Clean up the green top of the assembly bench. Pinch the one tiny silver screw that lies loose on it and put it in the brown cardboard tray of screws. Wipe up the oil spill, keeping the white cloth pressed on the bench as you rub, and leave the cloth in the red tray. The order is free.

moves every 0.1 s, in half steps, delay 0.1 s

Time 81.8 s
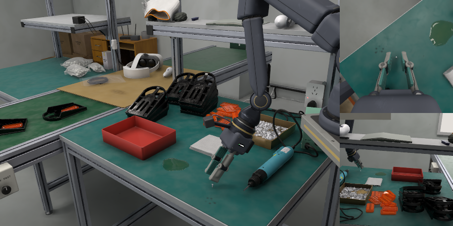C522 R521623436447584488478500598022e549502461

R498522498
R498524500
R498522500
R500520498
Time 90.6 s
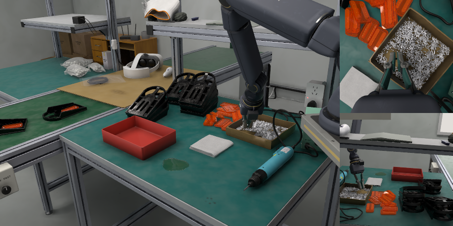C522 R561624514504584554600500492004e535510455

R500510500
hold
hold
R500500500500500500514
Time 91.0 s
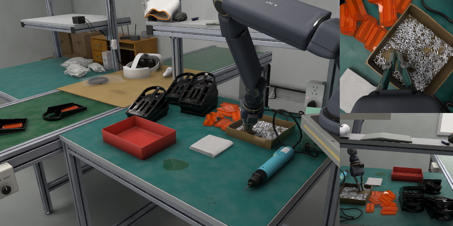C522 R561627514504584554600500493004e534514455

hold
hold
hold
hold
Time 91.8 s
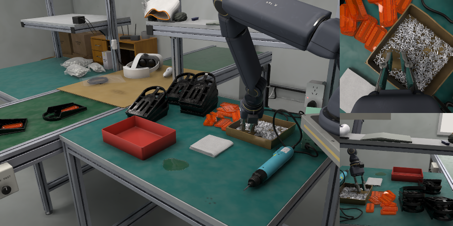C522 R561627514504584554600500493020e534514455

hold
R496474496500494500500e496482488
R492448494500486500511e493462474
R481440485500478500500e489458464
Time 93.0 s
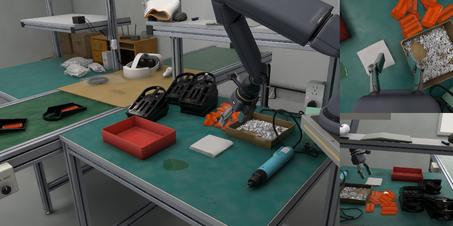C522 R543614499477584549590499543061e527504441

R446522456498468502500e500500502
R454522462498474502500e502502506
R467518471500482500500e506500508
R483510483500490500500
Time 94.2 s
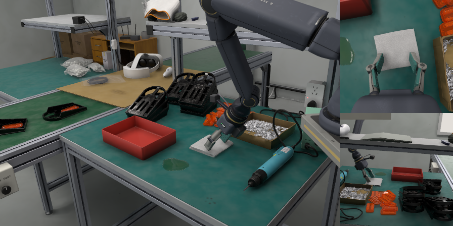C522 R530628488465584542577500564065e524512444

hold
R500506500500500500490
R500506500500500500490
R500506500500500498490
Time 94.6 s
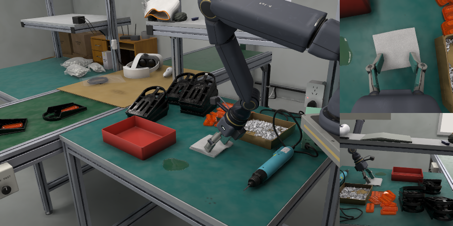C522 R530629488465583542577500564065e524514444

hold
R500506500498500500490
R500506500498500500490
R500506500500500498490
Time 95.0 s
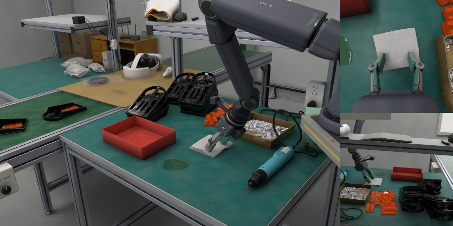C522 R530629488465584542577501564057e524514444

R500506500500500498490
R500508500500500500490
R502508502500502500490
R502508502500502498490
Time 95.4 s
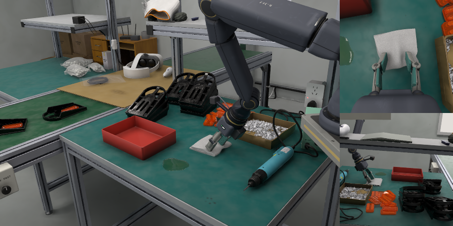C522 R529628488464583542577500564043e524514444

R502510500500500498490
R502510500500500498490
R502510502500500498490
R502510502498500498490
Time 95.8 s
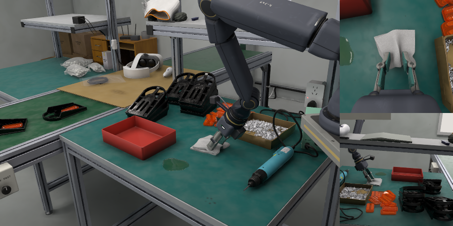C522 R529628488465583542577500564029e524514444

R504510500498500498490
R502512498500500498490
R502512498500500498490
R502510500498500498491
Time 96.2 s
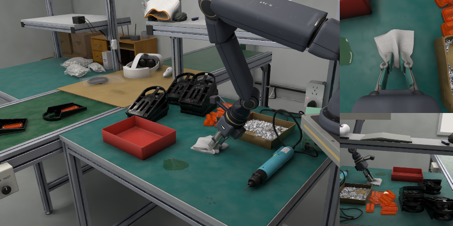C522 R529628488464583542577500564016e524514444

R504512500498500498492
R504512500500500498493
R504512500500502498494
R504512500498502498494
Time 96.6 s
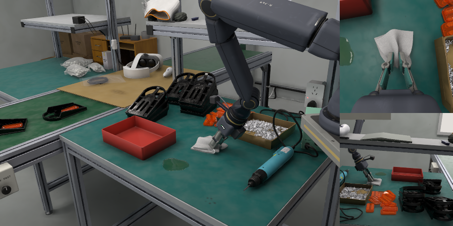C522 R529628488464583542577500564012e524514444

hold
hold
hold
hold
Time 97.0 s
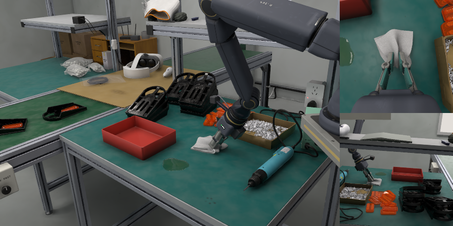C522 R529628488464583542577501564012e524514444

hold
R490494492500490496500
R471476487500480496500
R453468480498472500495e516456491
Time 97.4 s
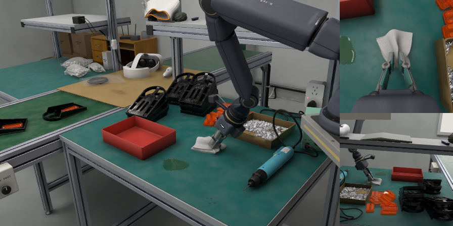C522 R528627487463584541574500568010e524512443

R441466474498468500495e520452493
R431478471500466500495e512466492
R425496467500466500500e508484498
R429512467500468500500e498504502
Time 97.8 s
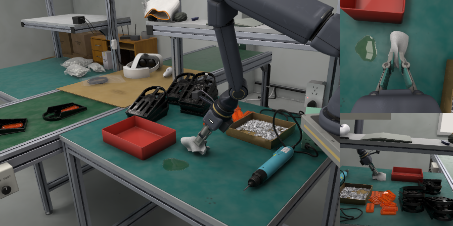C522 R514621481455584530556500583009e527504441

R437524471500472502500e496516506
R449528476500478502500e499522514
R463526483500486500500
R480514491500492500500
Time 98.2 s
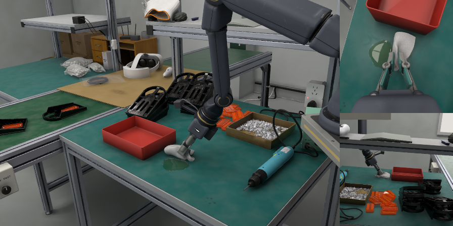C522 R501626476450584522540499592009e526506442

hold
hold
R494506496
R488506494
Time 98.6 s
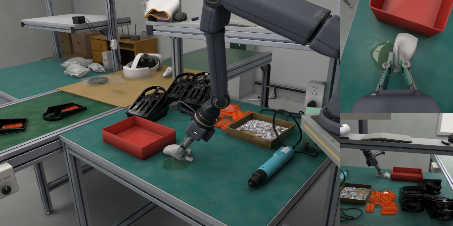C522 R500627475450584522538499593009e525507442

R457506482
R426506465e487504487
R439508438e487500479
R472506413e487496475
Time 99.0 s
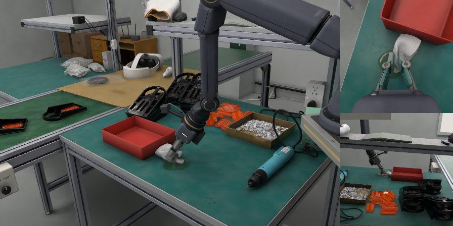C522 R491627471450584522538498592009e524507439

R525508419e496494488
R566508443e508496510
R584508489
R581508535
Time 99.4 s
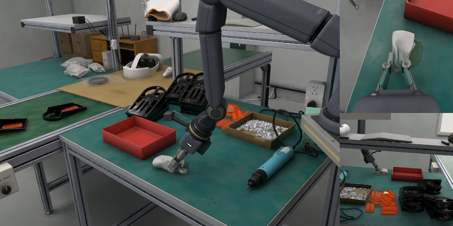C522 R497627457448583522537499593009e523506436

R549508572
R512510586
R461508572
R430508541
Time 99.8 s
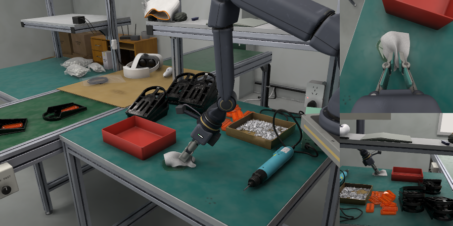C522 R502627470449584519537501593009e531506448

R423508489502502500500
R436504443
R479506417e460500444
R529506417
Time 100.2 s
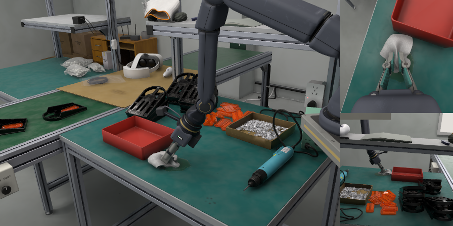C522 R489627466450584521537500593009e526507442

R568506451
R586506494
R572506541
R545506574e532506549
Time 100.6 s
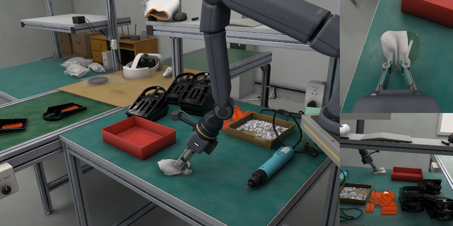C522 R501627459448583520537500593009e524506439

R499506582e523508535
R459506568
R431504531
R425504485
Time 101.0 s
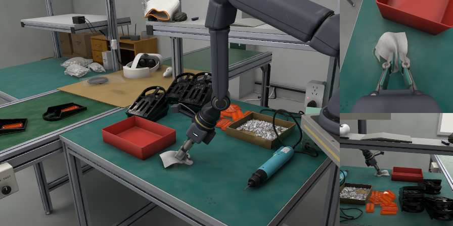C522 R499628473450584519537501593009e530506447

R446504444e460506452
R483506423e464500449
R529506431e479498467
R562506455e500498500
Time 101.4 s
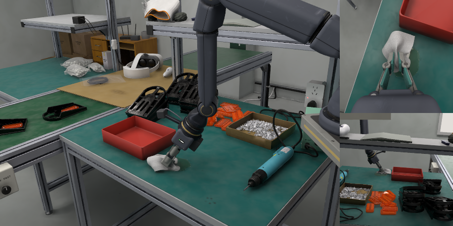C522 R490627461449583521537499593009e523507438

R574506499e521500535
R568506537
R537506565
R499506574
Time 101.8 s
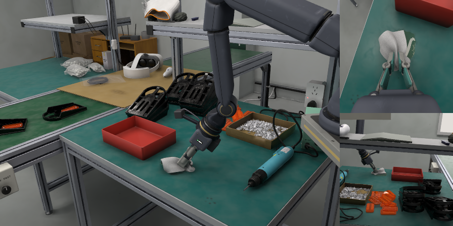C522 R503628463448583520536501593009e527506443

R462504558
R439504529
R437504485e473510475
R454506450e464506459
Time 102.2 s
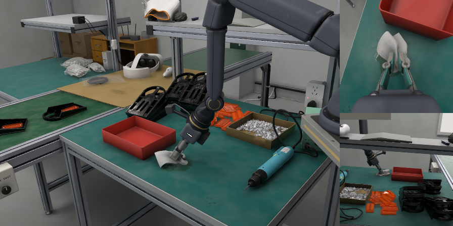C522 R495628471450584520537500593009e530506447

R489506432e466502455
R527506437e479498469
R555506466
R566506499
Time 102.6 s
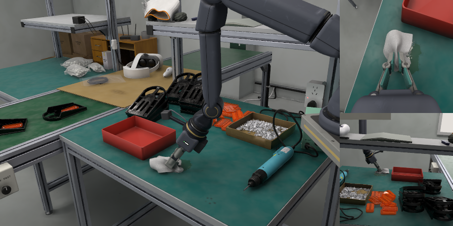C522 R494627460449583521537500593009e524506439

R556506536e521504533
R532506559
R499506564
R468504553
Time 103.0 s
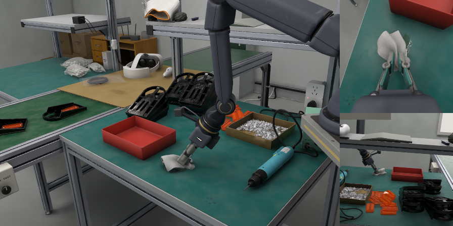C522 R502628467449584519536501593009e528506444

R445504522
R439506486
R458504450
R483506435e470502459
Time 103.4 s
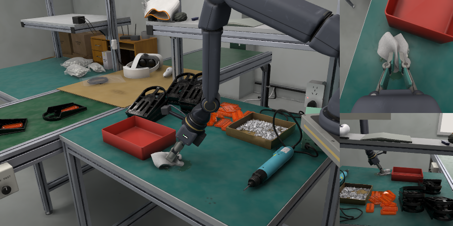C522 R492628469450584521537499593009e527507444

R500506452e483502477
Re496502494
hold
hold
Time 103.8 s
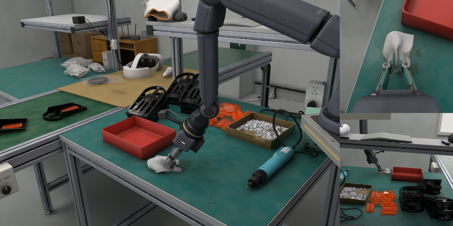C522 R491628461449583521537499593009e523506438

R499506526
R502508556
R527506569
R556506550
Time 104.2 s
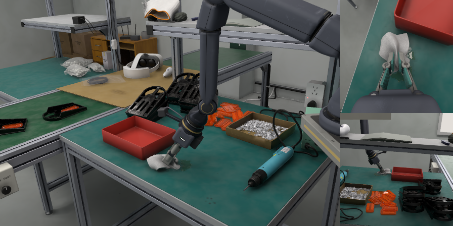C522 R491628468449584519536501593009e526507442

R573508511
R569508471
R540508440
R503508426
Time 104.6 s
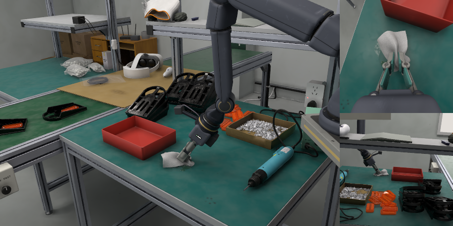C522 R503628468448583521537500593009e530506447

R461506440
R435506467
R428506509
R444506548
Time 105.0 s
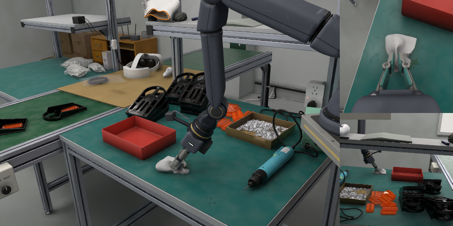C522 R495628459451584521537499593009e524506438

R483506575
R527506579
R564506549
R585506511e525500527
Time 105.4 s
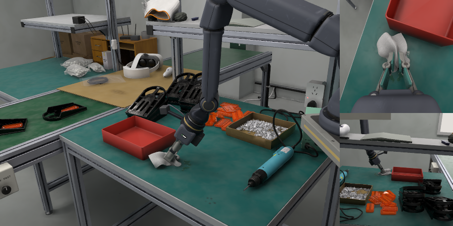C522 R493628472448583520537501593009e529507446

R571508463e500498498
R543508430
R497508420
R455506430
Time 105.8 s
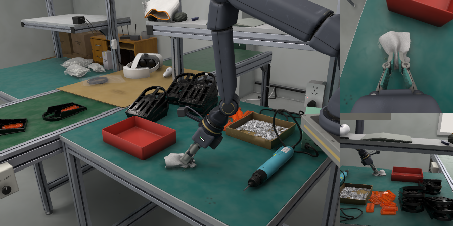C522 R504628464449583521538499593009e530506446

R425506467
R418506513
R442504560
R484506587
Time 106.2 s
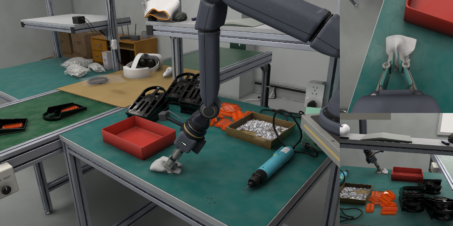C522 R490628460450584520537500593009e524506438

R537506583e534512551
R576506555
R588508502
R580508457
